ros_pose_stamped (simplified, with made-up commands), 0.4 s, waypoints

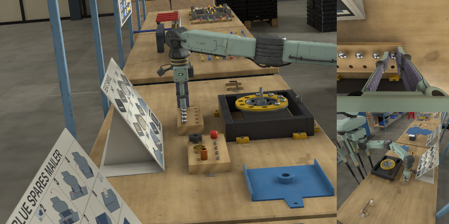R 870 -207 57, 0 0 -100, 0 -100 0, 18. Base. Camera 856 1699 614, 4 -96 -29, -100 -1 -9
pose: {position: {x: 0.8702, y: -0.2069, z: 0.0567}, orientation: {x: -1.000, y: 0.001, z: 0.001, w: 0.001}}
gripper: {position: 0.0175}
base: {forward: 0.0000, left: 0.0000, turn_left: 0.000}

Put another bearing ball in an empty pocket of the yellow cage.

pose: {position: {x: 0.8540, y: -0.1952, z: 0.1063}, orientation: {x: -1.000, y: 0.001, z: 0.000, w: 0.001}}
gripper: {position: 0.0000}
